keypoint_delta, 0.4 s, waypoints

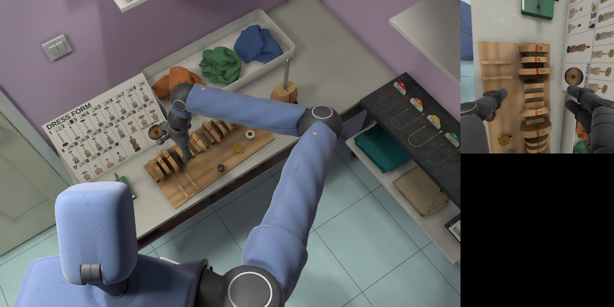R -281 1507 810, -19 97 14, -52 -22 83, 112, tips 0 -68 177, 15 66 178, -15 67 178. Base. Camera 1668, -5 89 45, 100 5 0

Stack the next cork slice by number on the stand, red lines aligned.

R409531474558490496526522491t500499500i500501500m500500500 B500500500
